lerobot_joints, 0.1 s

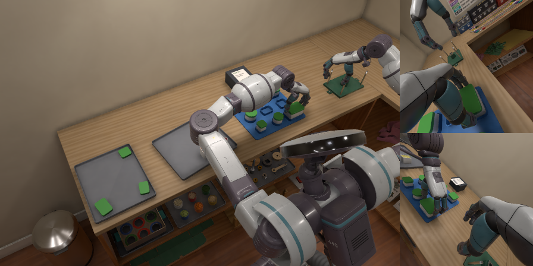R joints 150 100 -84 112 99 -81 -3, 543 -583 192, 0 0 -100, 96 28 0, 62, tips 21 16 153, 33 99 155, 9 99 155. L joints 131 -2 -87 88 97 -57 -4, 587 -393 71, 0 0 -100, 5 100 0, 83, tips 20 -6 153, 33 -109 154, 9 -110 154. Torso joints 274. Base. Camera -148 640 1248, 55 -35 -76, -55 -84 -1
{"right_j1.pos": 149.5, "right_j2.pos": 100.4, "right_j3.pos": -84.4, "right_j4.pos": 111.8, "right_j5.pos": 99.3, "right_j6.pos": -81.0, "right_j7.pos": -2.9, "right_grip.pos": 52, "right_thumb_x.pos": 21.2, "right_thumb_y.pos": 16.4, "right_thumb_z.pos": 153.3, "right_index_x.pos": 33.5, "right_index_y.pos": 99.0, "right_index_z.pos": 154.6, "right_middle_x.pos": 8.8, "right_middle_y.pos": 99.4, "right_middle_z.pos": 154.7, "left_j1.pos": 131.3, "left_j2.pos": -1.7, "left_j3.pos": -86.6, "left_j4.pos": 87.7, "left_j5.pos": 96.9, "left_j6.pos": -56.6, "left_j7.pos": -3.7, "left_grip.pos": 70, "left_thumb_x.pos": 20.0, "left_thumb_y.pos": -5.9, "left_thumb_z.pos": 153.2, "left_index_x.pos": 33.4, "left_index_y.pos": -108.5, "left_index_z.pos": 154.5, "left_middle_x.pos": 9.3, "left_middle_y.pos": -109.8, "left_middle_z.pos": 154.5, "t1.pos": 274.2, "forward.pos": 0.0, "left.pos": 0.0, "turn_left.pos": 0.0}

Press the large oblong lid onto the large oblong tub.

{"right_j1.pos": 149.5, "right_j2.pos": 100.4, "right_j3.pos": -84.4, "right_j4.pos": 111.8, "right_j5.pos": 99.2, "right_j6.pos": -81.0, "right_j7.pos": -3.0, "right_grip.pos": 52, "right_thumb_x.pos": 21.2, "right_thumb_y.pos": 15.7, "right_thumb_z.pos": 153.3, "right_index_x.pos": 33.5, "right_index_y.pos": 99.6, "right_index_z.pos": 154.5, "right_middle_x.pos": 8.8, "right_middle_y.pos": 99.9, "right_middle_z.pos": 154.6, "left_j1.pos": 130.5, "left_j2.pos": -1.7, "left_j3.pos": -87.0, "left_j4.pos": 87.8, "left_j5.pos": 96.2, "left_j6.pos": -56.2, "left_j7.pos": -3.7, "left_grip.pos": 57, "left_thumb_x.pos": 20.8, "left_thumb_y.pos": -11.7, "left_thumb_z.pos": 153.6, "left_index_x.pos": 33.9, "left_index_y.pos": -104.8, "left_index_z.pos": 154.7, "left_middle_x.pos": 9.0, "left_middle_y.pos": -108.2, "left_middle_z.pos": 154.9, "t1.pos": 274.2, "forward.pos": 0.0, "left.pos": -0.1, "turn_left.pos": 0.0}
